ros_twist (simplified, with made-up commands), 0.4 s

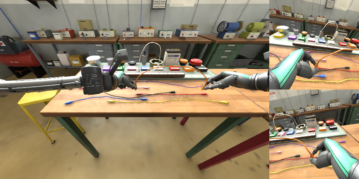R 532 -343 959, 22 67 -71, 95 -31 0, 1, tips 14 34 125, 16 56 126, 6 44 67, -10 41 60, -22 40 54. L 532 3 958, 22 -67 -71, -95 -31 0, 1, tips 15 -36 124, 16 -58 126, 6 -44 67, -10 -41 60, -21 -41 54. Base. Head 0 27. Camera 190 0 1221, 77 0 -64, 0 -100 0

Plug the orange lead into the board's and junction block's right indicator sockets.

right_twist: {linear: {x: 0.000, y: 0.001, z: 0.000}, angular: {x: 0.00, y: 0.00, z: 0.00}}
right_gripper: {position: 0.000}
right_thumb: {thumb_x: 0.000, thumb_y: 0.000, thumb_z: 0.000}
right_index: {index_x: 0.000, index_y: 0.000, index_z: 0.000}
right_middle: {middle_x: 0.000, middle_y: 0.000, middle_z: 0.000}
right_ring: {ring_x: 0.000, ring_y: 0.000, ring_z: 0.000}
right_little: {little_x: 0.000, little_y: 0.000, little_z: 0.000}
left_twist: {linear: {x: 0.000, y: 0.001, z: 0.000}, angular: {x: 0.00, y: 0.00, z: 0.00}}
left_gripper: {position: 0.000}
left_thumb: {thumb_x: 0.000, thumb_y: 0.000, thumb_z: 0.000}
left_index: {index_x: 0.000, index_y: 0.000, index_z: 0.000}
left_middle: {middle_x: 0.000, middle_y: 0.000, middle_z: 0.000}
left_ring: {ring_x: 0.000, ring_y: 0.000, ring_z: 0.000}
left_little: {little_x: 0.000, little_y: 0.000, little_z: 0.000}
cmd_vel: {linear: {x: 0.029, y: -0.109}, angular: {z: 0.001}}
head: {pan: 0.00, tilt: 0.00}
